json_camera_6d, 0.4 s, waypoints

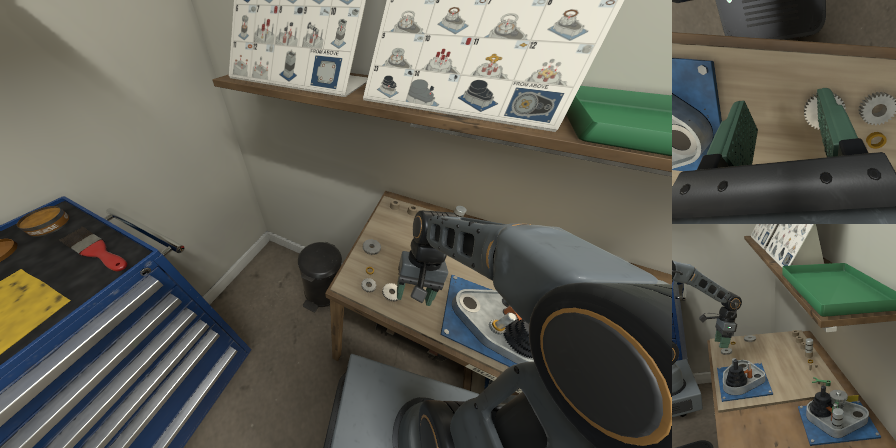R 192 172 552, -5 87 49, -97 -16 17, 57. Base. Camera 1408, 0 -69 -72
{"arm": {"position": [0.192, 0.172, 0.552], "rotation": [-0.227, 0.469, -0.854, -0.972, -0.158, 0.172], "gripper": 0.057}, "base": [0.000, 0.000, 0.000]}

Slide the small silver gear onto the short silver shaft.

{"arm": {"position": [0.135, 0.156, 0.584], "rotation": [0.321, 0.171, -0.932, -0.920, 0.290, -0.264], "gripper": 0.057}, "base": [0.000, 0.000, 0.000]}
